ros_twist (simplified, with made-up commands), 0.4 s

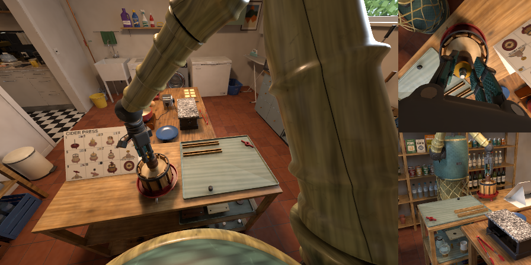R 563 173 272, -1 1 -100, 82 57 0, 36. Base. Head -8 40. Camera 134 -12 739, 76 -11 -64, -14 -99 0

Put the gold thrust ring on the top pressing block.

twist: {linear: {x: -0.001, y: 0.001, z: -0.030}, angular: {x: 0.00, y: 0.00, z: 0.00}}
gripper: {position: 0.000}
cmd_vel: {linear: {x: 0.000, y: 0.000}, angular: {z: 0.000}}
head: {pan: 0.00, tilt: 0.00}
